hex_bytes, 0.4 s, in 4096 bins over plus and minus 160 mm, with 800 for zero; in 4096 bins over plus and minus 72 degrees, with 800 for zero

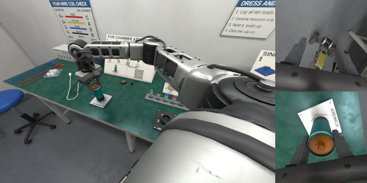R -227 340 375, 0 100 0, -49 1 -87, 45. L -442 230 -104, 0 100 0, 35 0 94, 57. Base. Head -44 44. Camera 441, 0 70 72, 100 0 0

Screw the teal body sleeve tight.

800800800800800809B028008008008008008007A5800800800800800
